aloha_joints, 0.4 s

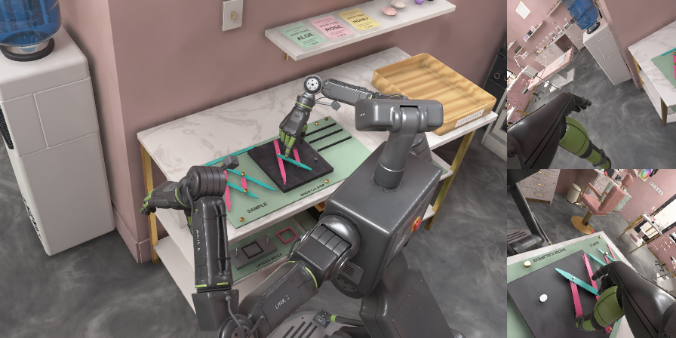R joints 56 60 -55 88 109 -83 -72, 444 -292 77, -1 0 -100, -7 100 0, 53, tips 16 1 125, 15 93 126, 6 43 74, -10 41 66, -21 39 60. L joints 6 95 38 121 97 -94 34, 345 373 356, 0 0 -100, -100 0 0, 96, tips 15 12 123, 21 -106 124, 4 -106 125, -13 -107 122, -28 -104 102. Torso joints 363. Base. Camera -244 932 1289, 41 -60 -69, -78 -62 7
[0.106, 1.654, 0.669, 2.111, 1.699, -1.644, 0.593, 1.00, 0.015, 0.012, 0.123, 0.021, -0.106, 0.124, 0.004, -0.106, 0.125, -0.013, -0.107, 0.122, -0.028, -0.104, 0.102, 0.986, 1.053, -0.958, 1.535, 1.904, -1.456, -1.262, 0.55, 0.016, 0.001, 0.125, 0.015, 0.093, 0.126, 0.006, 0.043, 0.074, -0.010, 0.041, 0.066, -0.021, 0.039, 0.060, 0.363, 0.000, 0.000, 0.000]

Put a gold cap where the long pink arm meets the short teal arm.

[0.106, 1.653, 0.669, 2.112, 1.699, -1.644, 0.593, 1.00, 0.015, 0.012, 0.123, 0.021, -0.106, 0.124, 0.004, -0.106, 0.125, -0.013, -0.107, 0.122, -0.028, -0.104, 0.102, 0.982, 1.134, -0.949, 1.406, 1.942, -1.420, -1.292, 0.29, 0.016, 0.018, 0.107, 0.017, 0.074, 0.108, 0.006, 0.043, 0.074, -0.010, 0.041, 0.066, -0.021, 0.039, 0.060, 0.363, 0.000, 0.000, 0.000]
